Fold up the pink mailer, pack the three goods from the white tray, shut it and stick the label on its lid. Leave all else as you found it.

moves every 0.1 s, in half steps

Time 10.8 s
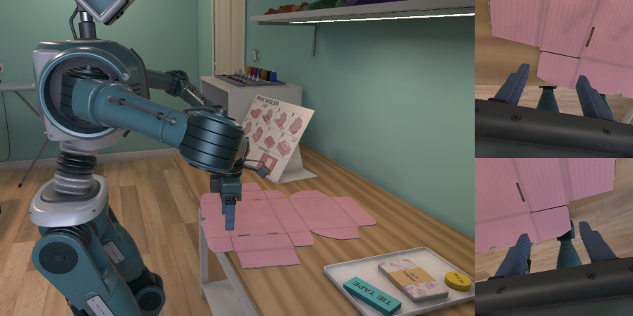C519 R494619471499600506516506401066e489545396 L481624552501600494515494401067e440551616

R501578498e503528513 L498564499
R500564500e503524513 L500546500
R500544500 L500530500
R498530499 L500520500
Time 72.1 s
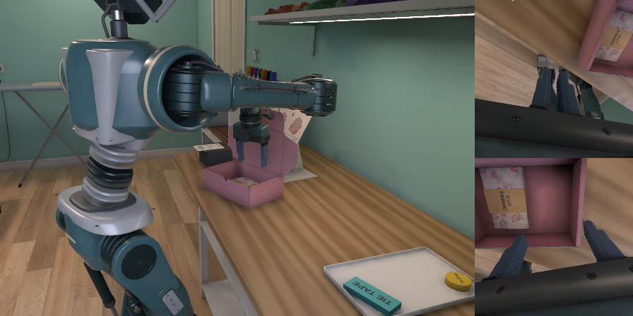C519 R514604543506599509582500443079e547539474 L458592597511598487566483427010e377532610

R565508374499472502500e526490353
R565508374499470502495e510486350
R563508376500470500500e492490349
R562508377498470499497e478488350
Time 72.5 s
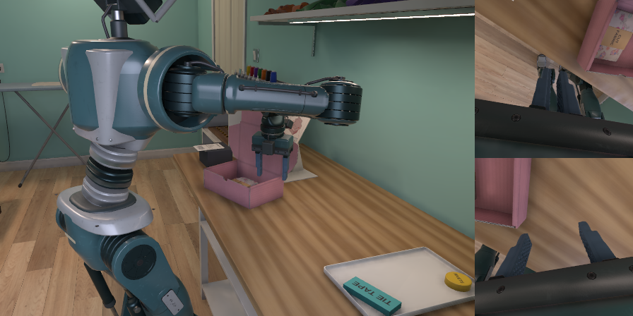C519 R527605516504599510592501462067e550537441 L458592597511598487566483427010e377532610

R562508377497470500500
R562508377499468502500
R560510376500466500500
R560510373500466500500
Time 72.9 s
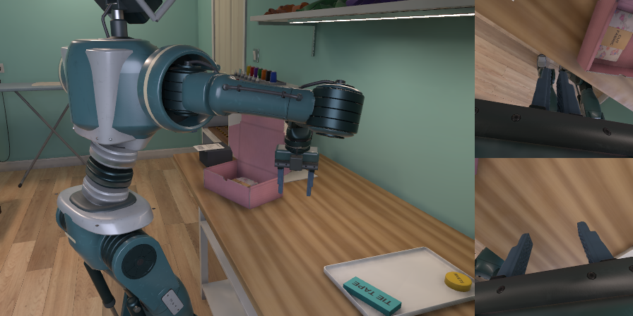C519 R539607493502599511598500481064e539535411 L458592597511598487566483427010e377531610

R562510375500464500500
R560510376500464500500
R559510378498462499500
R559512378498462499500e440496448
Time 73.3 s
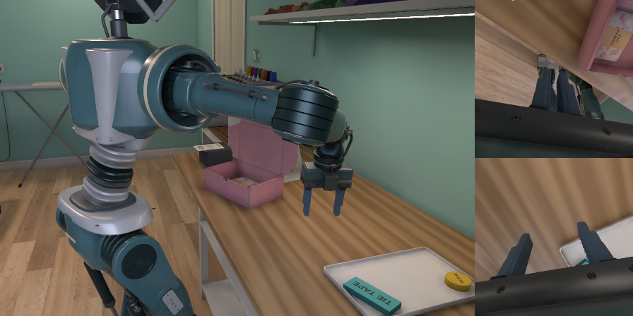C519 R553609463499599511599500510064e523533392 L458592597511598487566483427010e377531610

R560512376500464500500e449500458
R560510376499464502500e460498470
R560510376500462500500e472498480
R560512376500462500500e483502489
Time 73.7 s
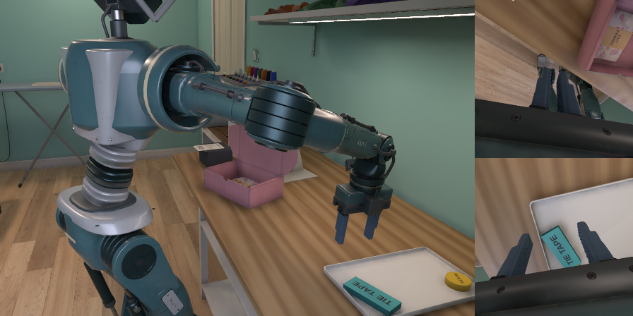C519 R564611440496599510594500533064e514533386 L458591597511599487566483427010e377531610

R559512378500462500500
R557510384500464500500
R548508404498470499500
R536506428498478499500
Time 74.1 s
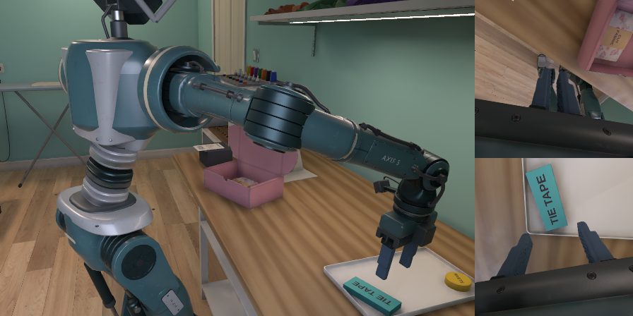C519 R578614412493599509582500558064e514533386 L458592597511599487566483427010e377532610

R519504461498488499500
hold
hold
hold
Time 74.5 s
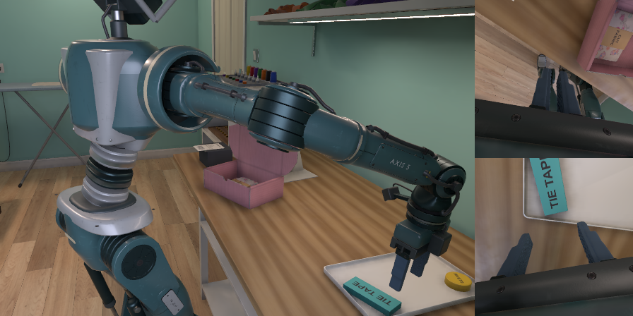C519 R580615407493599508578500562064e515533387 L458592597511599487566483427010e377532610

R492520519
R482542537
R477562546
R477572543
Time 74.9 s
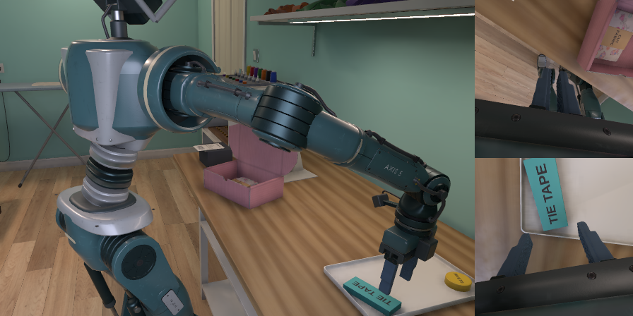C519 R577622413493599508578500562064e517533388 L458592597511599487566483427010e377532610

R486568527
R494556511
R500532500
hold
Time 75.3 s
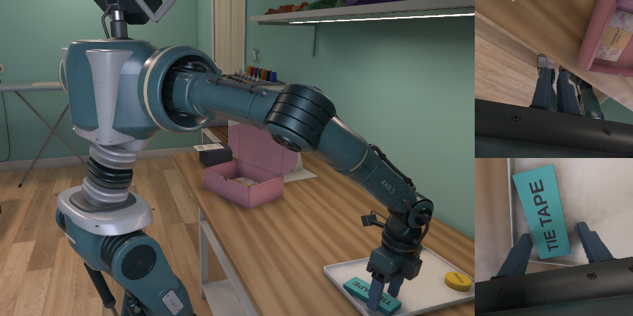C519 R575634417493599508578500562064e523534392 L458592597511599487566483427010e377532610

hold
R500498500500500500497
hold
R500500500500500500497
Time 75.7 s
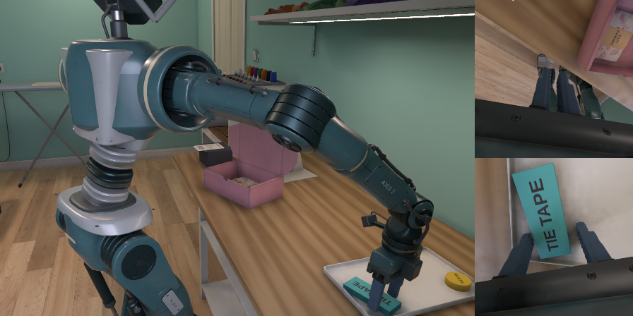C519 R575634417493599508578500562061e523534392 L458592597511599487566483427010e377532610

hold
R500500500500500500497
hold
R500500500500500500497
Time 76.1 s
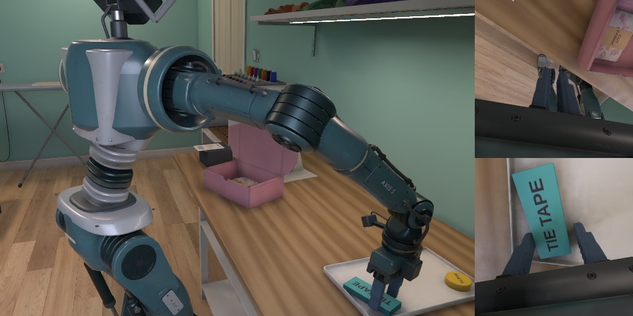C519 R575634417493599508578500562055e523534392 L458592597511599487566483427010e377532610

hold
R500500500500500500497
hold
R500500500500500500497
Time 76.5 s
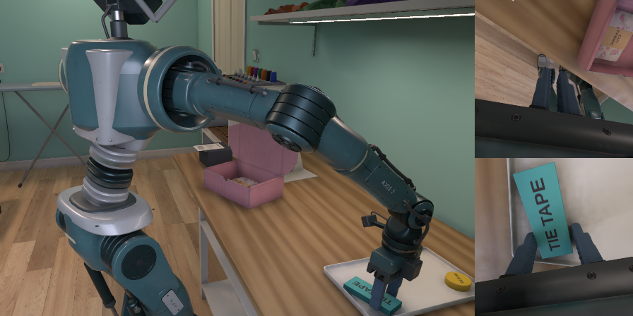C519 R575634417493599508578500562049e523534392 L458592597511599487566483427010e377532610

hold
R500500500500500500497
hold
R500500500500500500497
hold
R500500500500500500497
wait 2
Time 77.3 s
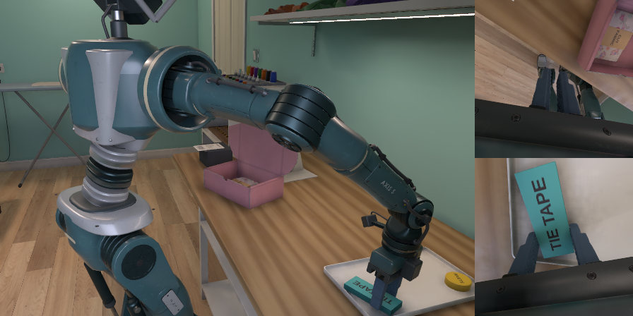C519 R575634417493599508578500562044e523534392 L458592597511599487566483427010e377532610

R496470499
R490436497e459494468
R483404499500502500500e442494460
R475388511500506500500e441496459
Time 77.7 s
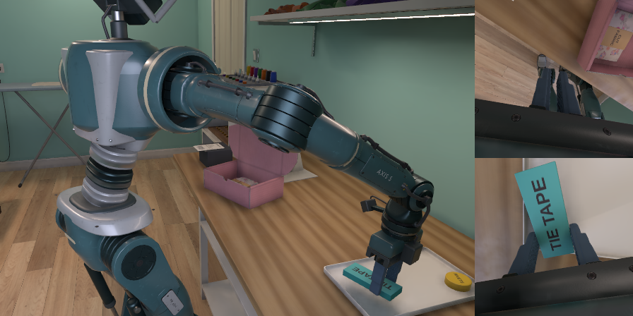C519 R573622417494599508579500562044e515533387 L458592597511599487566483427010e377532610

R466398542500516500500
R453422576500526500500
R449456603500534500500
R447484615500536500500
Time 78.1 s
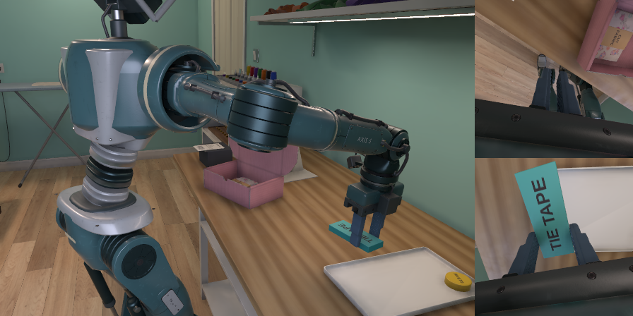C519 R564605431496600509588499547044e508532383 L458592597511599487566483427010e377531610

R449500621500538503500
R449504621500538503500e548506527
R448504623500538500500e557510534
R446502622500538500500e563510547
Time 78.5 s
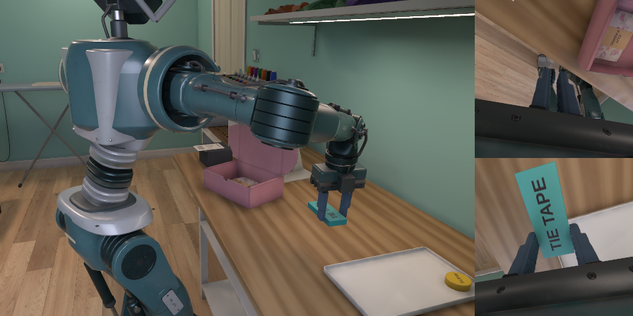C519 R553605457498600510598500522044e518533389 L458592597511599487566483427010e377532610

R448502620500540500500
R450502620500540500500
R450502620500540500500
R448502620501540498500
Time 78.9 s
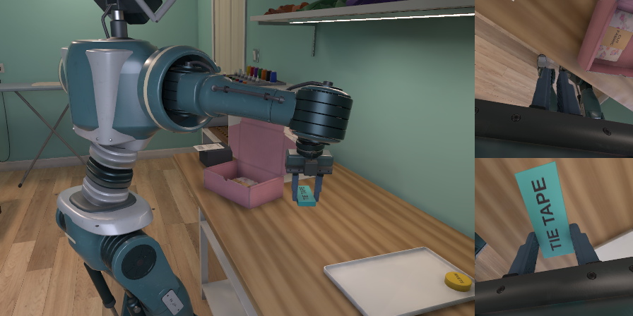C519 R544606479501600510600500497044e534535404 L458592597511599487566483427010e377532610

R446502619501538498500e571510618
R446504619502538501500e561510631
R446504619502540501500e549510639
R442506618500540500500e535516643
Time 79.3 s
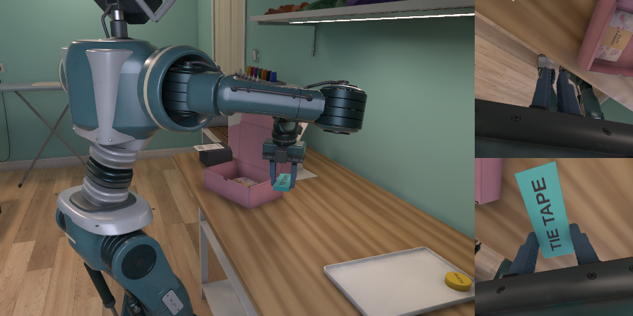C519 R531606508503600509594500466044e548538432 L458592597511599487566483427010e377532610

R440506617501540498500e520514646
R439508615501540498500
R440506614501540498500
R441506609502538501500
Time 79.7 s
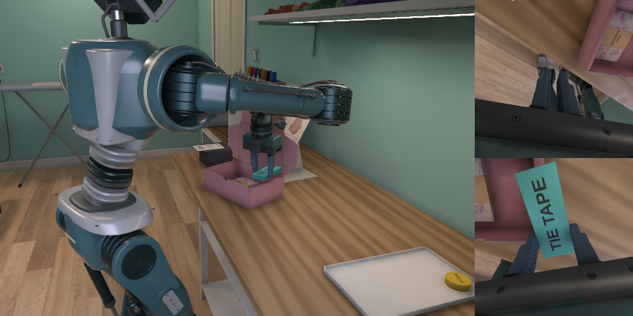C519 R518608533507599508580499440044e549541464 L458592597511599487566483427010e377532610

R450506589502532501500
R465504564500524500500
R482502534501512498500
R493500512
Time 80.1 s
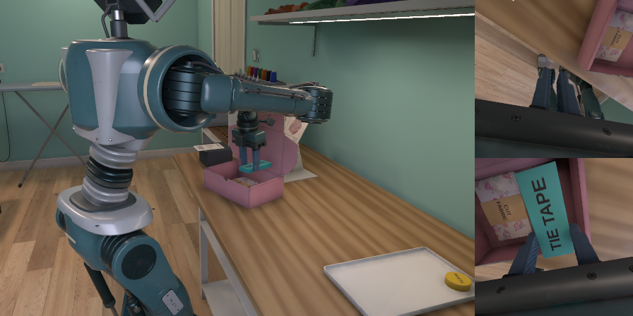C519 R510609548508599506568499426044e544544480 L458592597511599487566483427010e377532610

R500500500
R501500498502500501500
hold
R500504500
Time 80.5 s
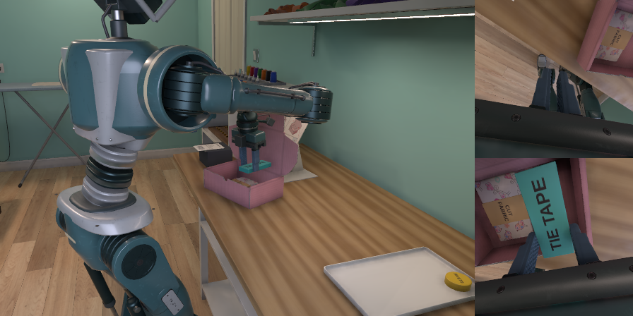C519 R510609548508599507568500426044e544545480 L458592597511599487566483427010e377532610

R500522500
R502544501e495514506
R503568503
R503580503
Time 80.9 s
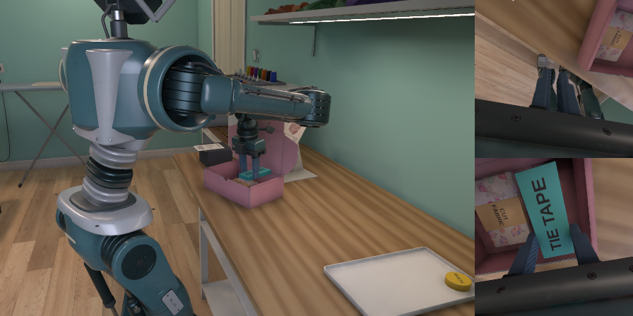C519 R510618548508599507568500426044e543548481 L458592597511599487566483427010e377532610

R503578503
R503566503
R502548501
R500534500
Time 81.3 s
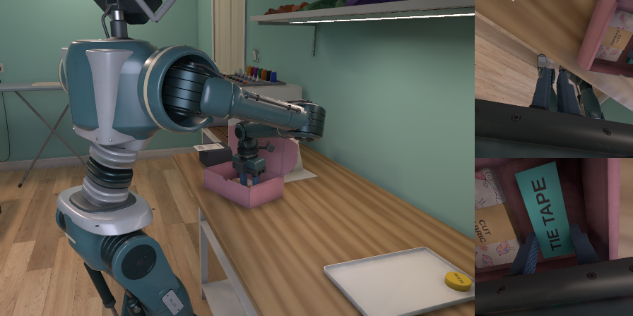C519 R511632548507599507568500426044e541556481 L458592597511599487566483427010e377532610

R500516500
hold
R500500500
hold
R500500500500500500515
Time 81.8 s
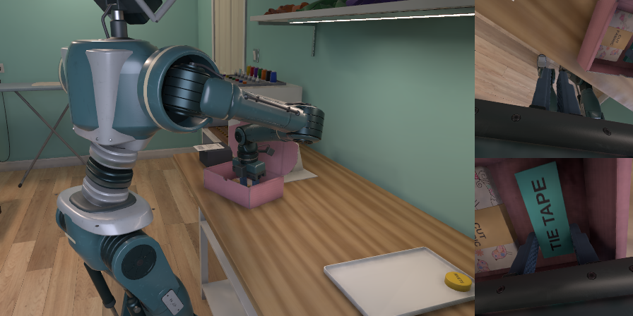C519 R511634548508599507568500426044e540557481 L458592597511599487566483427010e377532610

hold
hold
hold
R500494500
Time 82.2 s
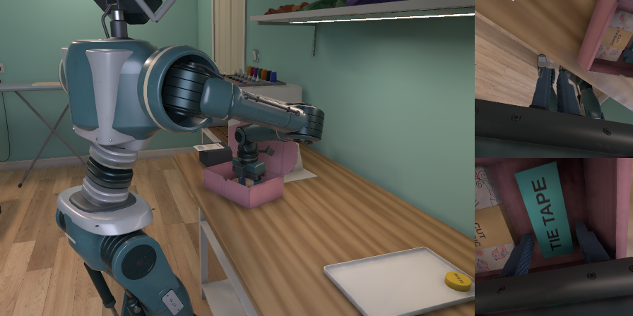C519 R511634548508599507568500426059e540557481 L458592597511599487566483427010e377532610

R498466499
R497432497e513462497
R498398496e518444494
R503382490498502499503e520436488
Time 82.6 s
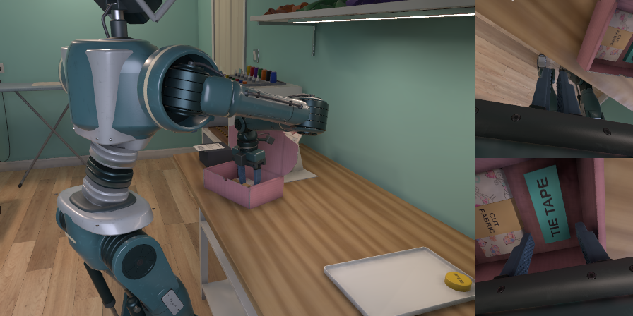C519 R511621548508599508568500426059e543550481 L458592597511599487566483427010e377531610

R528396463502508494500
R556424435505516491500
R578462411507522488500
R587492401509524486503
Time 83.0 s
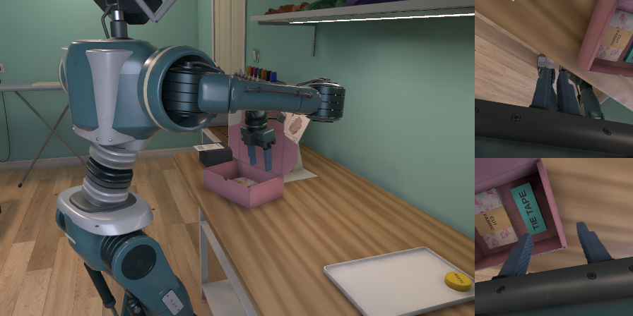C519 R521604536515598510560499420062e549541465 L458592597511599487566483427010e377532610

R591508396507524488500e510492366
R591508396507524488500e498486364
R592508397506522489500e485488371
R593510400504522493500e475490376
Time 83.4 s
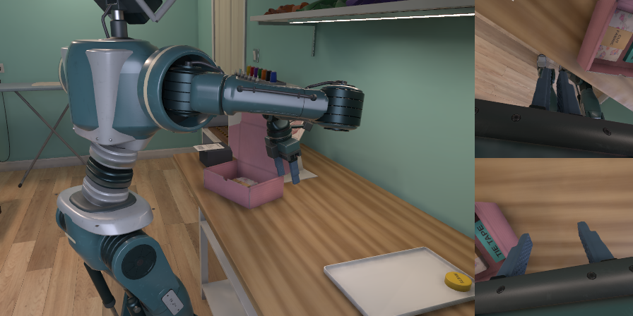C519 R540605513525596513545500411065e549539436 L458592597511598487566483427010e377532610

R595510400501522496500
R595510400501522496500
R596512403500522497500
R597512404500520500500
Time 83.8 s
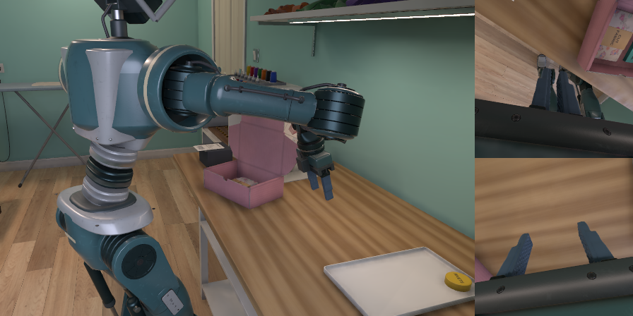C519 R558607494529595510532500405065e541537414 L458592597511599487566483427010e377531610

R597512404500520500500
R597512404498520499500
R597510404498520499500
R596510403500520500500
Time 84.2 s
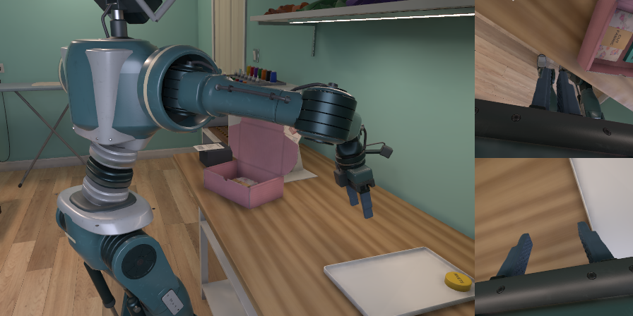C519 R581610471530595504516500401065e534535404 L458592597511599487566483427010e377531610

R596512403501520498500
R596512405501520498500
R596510405500520500500
R592510410498520499500
